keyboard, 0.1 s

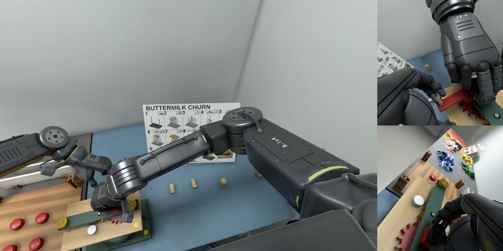R -229 569 139, 1 100 0, -100 1 -8, 27, tips 5 19 104, 21 59 105, 6 59 105, -8 34 49, -18 33 44. L -262 564 202, 11 88 -45, -97 0 -24, 39, tips 12 -13 104, 20 -65 106, 5 -64 105, -8 -33 55, -18 -33 50. Base. Camera 809, 0 79 62, 100 0 0

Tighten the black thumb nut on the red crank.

R> r1 q9 x1 thumb 3 10 1 index 0 -8 0 middle 0 -7 0 ring 0 0 4 little 0 0 3 L> x1 middle 1 0 0
